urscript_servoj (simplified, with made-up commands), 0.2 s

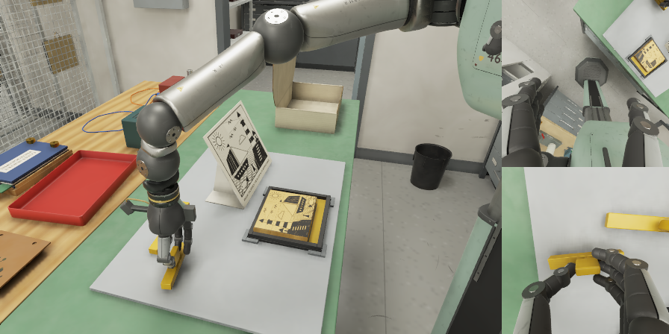R joints 81 16 -115 40 -65 14 -122, 670 -252 53, 0 0 -100, -48 -88 0, 31, tips 0 -22 144, 23 19 145, 0 27 147, -23 19 145. L joints 155 36 -100 130 -75 58 -82, 312 127 522, 0 0 -100, 0 -100 0, 126, tips 0 76 145, 23 -74 147, 0 -74 147, -23 -74 147. Torso joints 903. Base. Camera 728 335 611, -32 -79 -52, -92 38 -1
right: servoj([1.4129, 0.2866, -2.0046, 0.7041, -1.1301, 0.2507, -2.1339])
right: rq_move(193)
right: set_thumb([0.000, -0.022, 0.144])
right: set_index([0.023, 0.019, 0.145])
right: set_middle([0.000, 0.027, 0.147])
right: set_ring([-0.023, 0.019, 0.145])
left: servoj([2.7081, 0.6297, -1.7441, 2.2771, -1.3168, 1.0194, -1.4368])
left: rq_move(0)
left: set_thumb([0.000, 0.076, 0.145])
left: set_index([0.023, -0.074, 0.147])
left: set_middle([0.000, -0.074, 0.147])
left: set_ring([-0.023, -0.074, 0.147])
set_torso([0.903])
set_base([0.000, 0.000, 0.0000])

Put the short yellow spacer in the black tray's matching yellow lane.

right: servoj([1.4529, 0.3207, -1.9842, 0.7757, -1.1614, 0.2322, -2.1145])
right: rq_move(223)
right: set_thumb([0.000, -0.010, 0.140])
right: set_index([0.023, 0.014, 0.144])
right: set_middle([0.000, 0.011, 0.143])
right: set_ring([-0.023, 0.014, 0.144])
left: servoj([2.7084, 0.6302, -1.7432, 2.2780, -1.3166, 1.0200, -1.4356])
set_base([0.000, 0.000, -0.0002])
